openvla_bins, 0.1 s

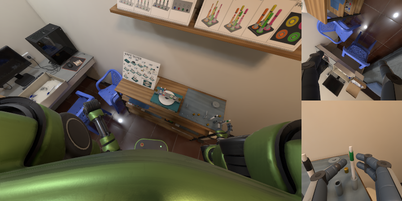R 653 198 868, 65 -66 37, 76 58 -29, 22, tips 0 -20 145, 12 19 146, -12 18 146. L -435 96 806, -35 -4 94, -13 99 0, 126, tips 0 75 145, 12 -74 147, -12 -74 147. Base. Camera 990, 0 -44 -90

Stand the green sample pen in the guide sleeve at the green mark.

129 127 128 128 128 128 31 128 130 128 128 126 128 128 126 128 128 128 128 128 128 128 255 128 128 128 128 128 128 128 128 128 128 128 128
